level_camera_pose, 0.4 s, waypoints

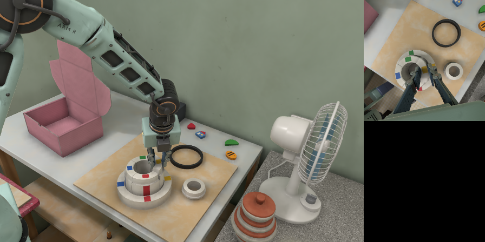R -45 589 686, -6 95 31, 97 -1 23, 23. Camera 711, 2 54 84, 100 -5 0
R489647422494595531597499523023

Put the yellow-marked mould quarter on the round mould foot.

R488649421494595531597499523000
